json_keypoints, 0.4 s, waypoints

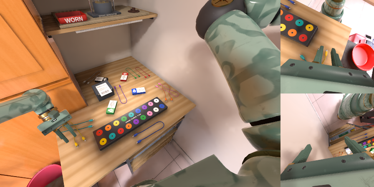R 141 -489 380, 0 0 -100, 0 100 0, 110. L 426 213 91, -54 -28 -79, -47 88 1, 26. Base. Head -20 47. Camera 136 -27 590, 64 -24 -73, -34 -94 0
{"right": {"points": [141.4, -489.1, 500.3, 141.4, -554.0, 380.3, 141.4, -424.0, 380.4]}, "left": {"points": [490.9, 246.6, 186.6, 415.5, 233.2, 91.4, 436.8, 193.0, 91.1]}, "base": [0.0, 0.0, 0.000], "head": [-0.351, 0.816]}

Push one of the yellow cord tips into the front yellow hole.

{"right": {"points": [141.5, -489.5, 500.1, 141.4, -554.5, 380.1, 141.4, -424.5, 380.1]}, "left": {"points": [492.5, 257.3, 136.8, 415.1, 241.2, 43.7, 437.3, 201.4, 43.3]}}
